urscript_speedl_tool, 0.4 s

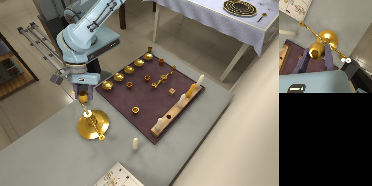R -216 466 313, -6 83 -55, -99 0 10, 40. Camera 684, 2 82 58, 100 -2 0

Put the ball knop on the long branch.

speedl(in_tool([0.011, 0.019, 0.056, 0.01, -0.01, 0.01]), a=5)
rq_move(253)
